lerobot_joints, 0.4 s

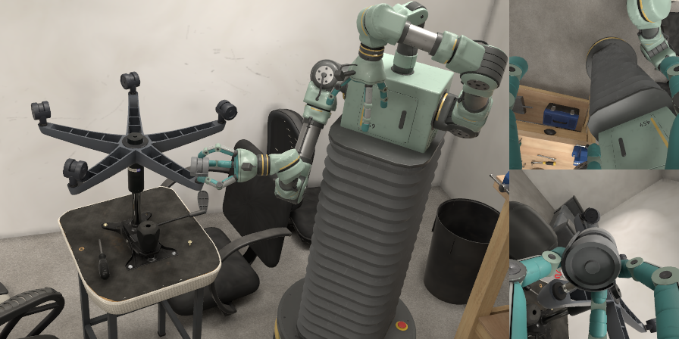R joints 28 1 -11 117 -36 -98 127, 552 -365 1143, 55 -84 -3, -73 -50 48, 38, tips 0 -38 147, 17 20 144, -10 13 141. L joints 137 9 -93 81 -90 127 -59, 384 -8 1361, 0 0 -100, 0 -100 0, 142, tips 0 82 147, 71 -41 147, -71 -41 147. Torso joints 432. Camera 1857 393 2167, -75 -35 -56, -47 88 8
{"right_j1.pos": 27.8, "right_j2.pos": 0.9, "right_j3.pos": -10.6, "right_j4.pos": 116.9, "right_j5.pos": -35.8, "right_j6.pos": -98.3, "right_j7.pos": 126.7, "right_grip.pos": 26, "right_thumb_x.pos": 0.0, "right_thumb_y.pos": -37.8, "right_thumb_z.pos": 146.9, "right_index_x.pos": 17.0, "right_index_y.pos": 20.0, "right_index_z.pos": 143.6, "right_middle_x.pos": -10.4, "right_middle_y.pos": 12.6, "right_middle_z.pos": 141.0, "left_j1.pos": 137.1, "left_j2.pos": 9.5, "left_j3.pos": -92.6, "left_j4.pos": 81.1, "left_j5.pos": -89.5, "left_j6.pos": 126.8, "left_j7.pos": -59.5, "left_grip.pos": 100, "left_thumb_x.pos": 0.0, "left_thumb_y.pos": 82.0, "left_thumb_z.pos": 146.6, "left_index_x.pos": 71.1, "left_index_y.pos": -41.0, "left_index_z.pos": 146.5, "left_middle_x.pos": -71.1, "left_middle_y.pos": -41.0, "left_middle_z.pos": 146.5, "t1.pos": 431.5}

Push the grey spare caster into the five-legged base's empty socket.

{"right_j1.pos": 26.6, "right_j2.pos": 1.0, "right_j3.pos": -10.6, "right_j4.pos": 116.4, "right_j5.pos": -36.5, "right_j6.pos": -97.4, "right_j7.pos": 127.9, "right_grip.pos": 16, "right_thumb_x.pos": 0.0, "right_thumb_y.pos": -16.5, "right_thumb_z.pos": 140.4, "right_index_x.pos": 10.6, "right_index_y.pos": -0.8, "right_index_z.pos": 137.2, "right_middle_x.pos": -9.6, "right_middle_y.pos": 5.4, "right_middle_z.pos": 138.9, "left_j1.pos": 137.1, "left_j2.pos": 9.4, "left_j3.pos": -92.6, "left_j4.pos": 81.1, "left_j5.pos": -89.5, "left_j6.pos": 126.8, "left_j7.pos": -59.5, "left_grip.pos": 100, "left_thumb_x.pos": 0.0, "left_thumb_y.pos": 82.0, "left_thumb_z.pos": 146.6, "left_index_x.pos": 71.1, "left_index_y.pos": -41.0, "left_index_z.pos": 146.5, "left_middle_x.pos": -71.1, "left_middle_y.pos": -41.0, "left_middle_z.pos": 146.5, "t1.pos": 431.5}
